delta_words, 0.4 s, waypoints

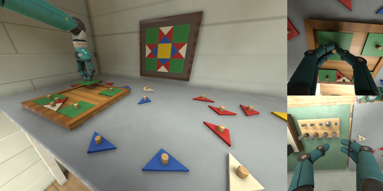R 606 -90 -86, 0 100 -1, -90 0 44, 28, tips 0 -23 145, 12 22 147, -12 22 147. L -307 128 529, 0 100 0, 92 0 -40, 4, tips 0 12 146, 12 -9 146, -12 -10 147. Base. Camera 207, 0 41 91, 100 0 0

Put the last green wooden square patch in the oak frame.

R right 0 open 1t500499500i500500500m500500500 L left 20 down 8 away 7 tipaway 0 close 4t500497499i500502499m500503499 B500500500
